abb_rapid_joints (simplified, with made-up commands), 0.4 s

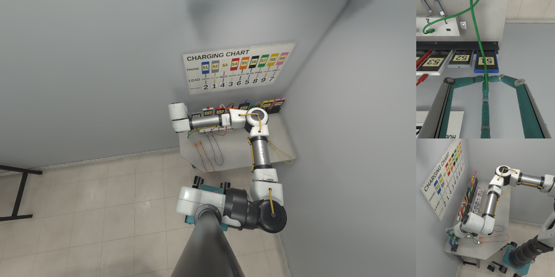R joints 87 -5 -96 102 54 -85 30, 529 279 195, 49 18 -85, 10 96 26, 7, tips 0 -10 199, 9 8 199, -7 4 197. Torso joints 428. Base. Camera 38 8 1078, 35 7 -93, 20 -98 0
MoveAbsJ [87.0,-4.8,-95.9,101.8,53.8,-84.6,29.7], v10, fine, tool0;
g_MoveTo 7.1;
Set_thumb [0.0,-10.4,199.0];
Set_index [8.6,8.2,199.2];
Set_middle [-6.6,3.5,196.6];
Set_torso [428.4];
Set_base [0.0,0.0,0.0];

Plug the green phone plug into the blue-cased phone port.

MoveAbsJ [88.9,-10.6,-89.4,83.2,74.1,-87.0,13.9], v200, fine, tool0;
g_MoveTo 0.5;
Set_thumb [0.0,-5.6,197.4];
Set_index [2.8,0.5,196.2];
Set_middle [-6.0,3.0,196.4];
Set_base [0.0,0.1,0.0];
